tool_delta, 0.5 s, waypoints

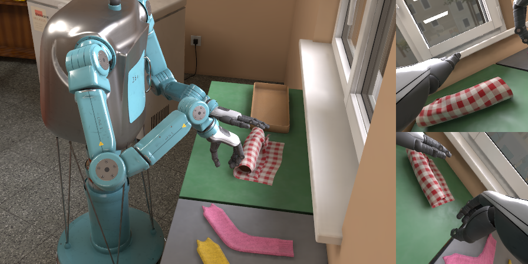R 110 837 1146, -1 100 0, 99 0 15, 25, tips 15 27 125, 21 67 125, 4 67 125. L 170 877 1324, 37 82 -44, -88 47 13, 30, tips 56 -103 75, 26 -143 97, 4 -153 102. Base. Camera 955, 2 54 84, 100 -4 0

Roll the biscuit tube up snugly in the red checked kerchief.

R500500500500500500501t500500500i500500500m500500500 L477529564500500499501t500500500i500500500m500500500 B500500500
